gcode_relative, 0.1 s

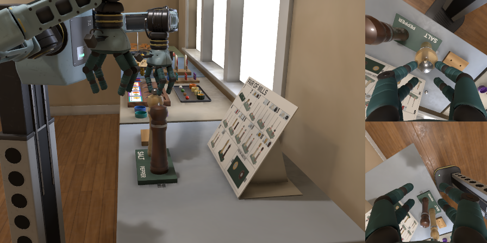R 314 -361 342, 0 0 -100, -98 21 0, 48, tips 18 -32 131, 19 32 131, -19 32 131, -19 -32 131. L 357 26 248, 0 0 -100, -68 73 0, 32, tips 19 24 131, 19 -24 131, -19 -24 131, -19 24 131. Base. Camera 572 -1211 542, -10 95 -31, 99 11 1

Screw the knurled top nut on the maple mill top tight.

T1 G91 G1 X0.0 Y0.0 Z0.0 A0.0 B0.0 C0.0 S48.0
T2 G91 G1 X-3.8 Y1.1 Z0.3 A0.1 B0.0 C12.4 S31.7
